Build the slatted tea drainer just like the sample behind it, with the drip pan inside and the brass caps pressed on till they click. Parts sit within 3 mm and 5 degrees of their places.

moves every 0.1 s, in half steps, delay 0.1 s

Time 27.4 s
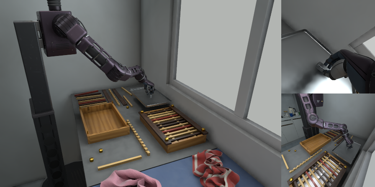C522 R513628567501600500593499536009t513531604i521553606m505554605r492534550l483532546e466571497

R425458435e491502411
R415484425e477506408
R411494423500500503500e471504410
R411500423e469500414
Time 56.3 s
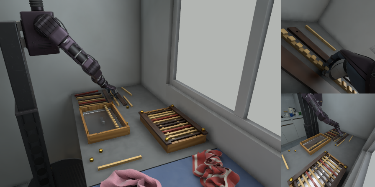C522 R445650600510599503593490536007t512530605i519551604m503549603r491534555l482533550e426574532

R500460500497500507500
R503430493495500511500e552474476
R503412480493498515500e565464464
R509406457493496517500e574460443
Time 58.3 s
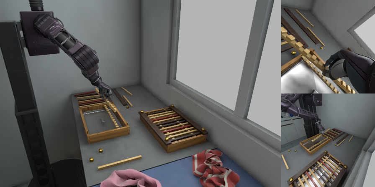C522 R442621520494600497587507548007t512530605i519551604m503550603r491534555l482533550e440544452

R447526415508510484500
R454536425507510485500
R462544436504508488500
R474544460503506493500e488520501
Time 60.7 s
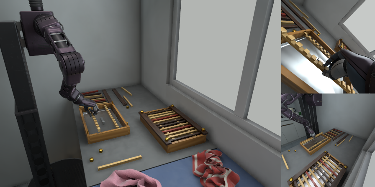C522 R429635497510600502591490539007t512530605i519551604m503550603r491534555l482533550e429547444

R500518503
R499516506
R497512507
R496512505
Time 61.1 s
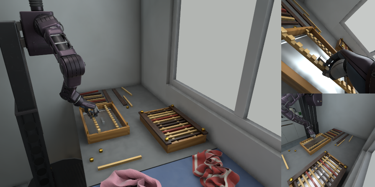C522 R429638497511599500591490540007t512530605i519551604m503550603r491534555l482533550e429550446

R498518504
R497526502502500503500
R497530502
R496532501503500505500t501508498
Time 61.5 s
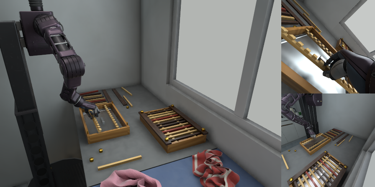C522 R429640497510599500591490539008t510530605i519551604m502551602r491534555l482533550e429551446

R501522502504500502500
R498510501i500497499
hold
hold
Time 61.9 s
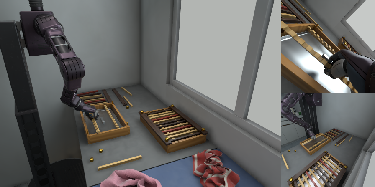C522 R429644497509600502591491539000t511536603i518547603m503546601r491534554l482533550e428554447

Rt500503499
Rt500504499
Rt500505498
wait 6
R502502503t500502499i500499500r500500501
Rt500501500i500499500r500500501
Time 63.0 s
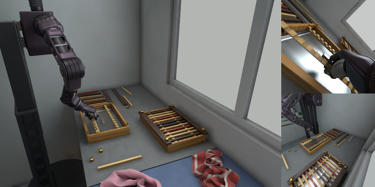C522 R429644497509600502591491539000t511537603i519546603m503546601r491534554l482533550e428554448

Rt500498500i500502500m500502500r500500501
Rt500496500i500504500m499504500r500500501
Rt500486501i500511501m499511502
Rt501482501i501512502m501510503
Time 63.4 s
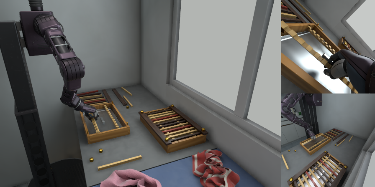C522 R429644497509600502591491539000t511535603i519548603m503548601r491534554l482533550e428554448

Rt501483501i501508502m502509503r500500501
Rt501492500i501504501
Rm502503501
Rt500501500i500501500
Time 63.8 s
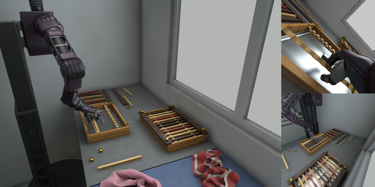C522 R429644498509600502592491539029t512517604i520559605m504558604r491534555l482533550e428554448

hold
Ri500501500m500501500
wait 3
R498498501502500496500
R496496501504500492500
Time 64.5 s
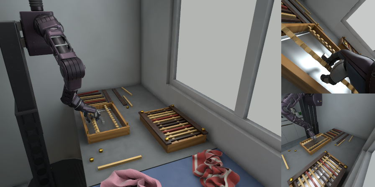C522 R429644498509600502591491539030t512518604i520561605m505561605r491534555l482533550e428554448

R496496501506500488500
R497496500505500487500
R497496500505500487500
R498496501505500487500
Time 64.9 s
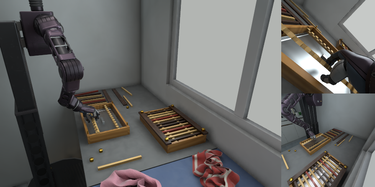C522 R429643497517598506590482539030t512518604i520561605m505561605r491534555l482533550e426555447

R497496502505500487500
R498496501505500487500e485508496
R497496500506500488500
R497496500505500489500e481508494
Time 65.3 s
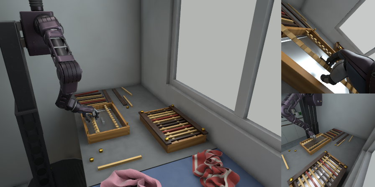C522 R429642497526596510588472538030t512518604i520561605m505561605r491534555l482533550e424557447

R496498501505500489500
R496496501505500487500
R498496501507500485500e479510495
R497496500505498487500
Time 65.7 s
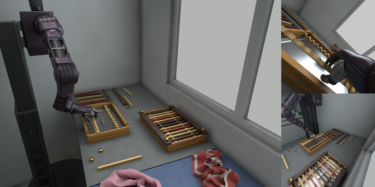C522 R428642497534593513586464537030t512518604i520561605m505561605r491534555l482533550e421559447

R497496500506500488500
R497496500506500488500e480510497
R498496501506500488500e474510494
R498498501504500488500e470508492
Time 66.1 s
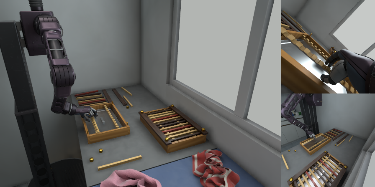C522 R428641497541589517582455535030t512518604i520561605m505561605r491534555l482533550e417561446

R498496501505500487500e470510492
R497496502505500487500e468510493
R497496500505500487500e468508493
R497496500505500487500e469508495
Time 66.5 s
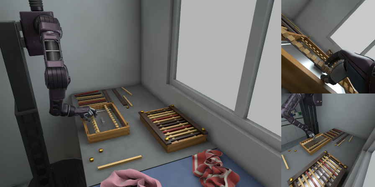C522 R428640497549585520578447534029t512518604i520561605m505561605r491534555l482533550e411563444

R498498501506500488500e472508495
R498498501505500489500
Re483504497
Rt501499500
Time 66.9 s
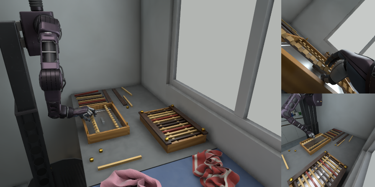C522 R428639496556580523573440532029t512519604i520561605m505561605r491534555l482533550e406564444

hold
Rt501498501
hold
hold
Rt500499500
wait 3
Ri499498501m499497501
Rt500505500i499496500m499496499
Rt499505501m499496499
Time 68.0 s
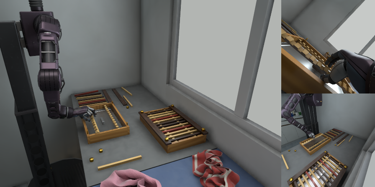C522 R428639496556580523573440532029t513518605i519560606m505559605r491534555l482533550e405565444

Ri500495499m499495499
Ri500495499m499496499
Rt500501500m499496499
Ri499496499m500496499
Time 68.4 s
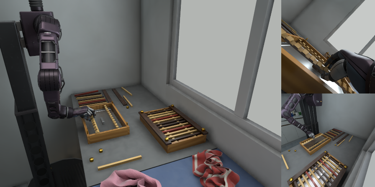C522 R428639496556580523573440532019t512522606i519554605m503554604r491534555l482533550e405565444

Ri499496499m500496499
Ri499496499m500496499
Ri500496499m500496499
Ri500496499m500496499
Rm501496499
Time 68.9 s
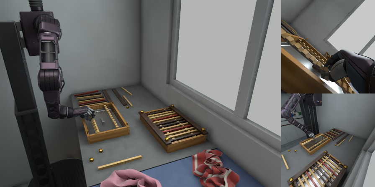C522 R428639497556580523573440532013t512523605i518549604m503548603r491534555l482533550e405565444

Rm501496499
Rt500510499i502506502m502506503
hold
hold
Rt501504498i500499500m500499500
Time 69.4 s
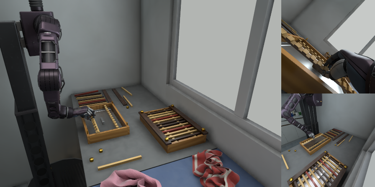C522 R428639496556580523573440532010t512529605i520553605m505552605r491534555l482533550e405565444

Rt501506497i500496499m500494498r500500499l501500499
Rt501510496i499493498m500492497r500500497l501500498
hold
Ri499496499l501500498
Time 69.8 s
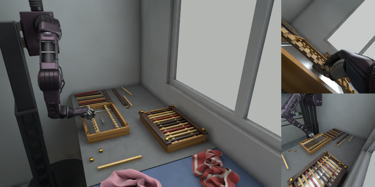C522 R428639496556580523573440532008t513531604i520551605m505551605r492534553l482533549e405565444

Rr500500498l501500498
Rr500500498
Rr500500498l500500498
Rr500500498l501499499
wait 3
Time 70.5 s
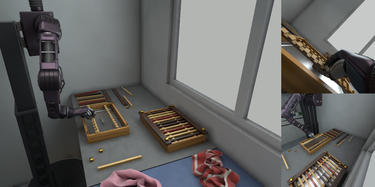C522 R428639496556580523573440532008t513531604i520552605m505551605r492533550l483532546e405565444

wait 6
R500486503
R500476503498500504500e496478481
R501478502495500511500e497472478
R504486502493500515500e501474480
R504494502493500517500e507476485
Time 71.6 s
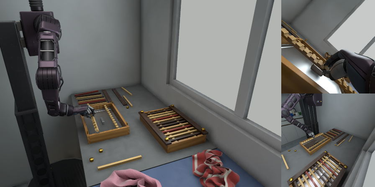C522 R428636496553582522575442532008t513531604i520552605m505551605r492533550l483532546e404562441

R502496503493498517500
R502496503493498517500
R503494505491498519500
R503494505491500519500
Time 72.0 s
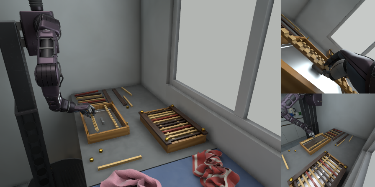C522 R428636496543588518581453536008t513531604i520552605m505551605r492533550l483532546e406557439

R502496503491500519500
R502496503493500517500
R502496503493500517500
R503496505491498519500
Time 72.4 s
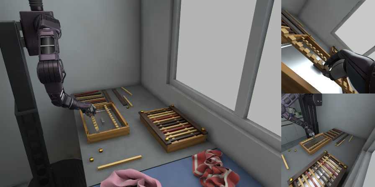C522 R428635497531594513586466538008t513531604i520552605m505551605r492533550l483532546e410553437

R505496504491498519500
R504496502491500519500
R502496503491500519500
R502494503491500519500
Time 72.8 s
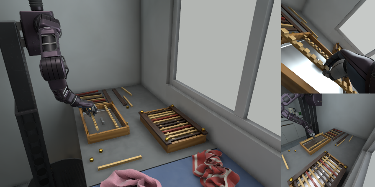C522 R428634497519598508589479540008t513531604i520552605m505551605r492533550l483532546e414550437

R502496503493500517500
R502496503494500516500
R501496504495500513500
R502498503496498508500
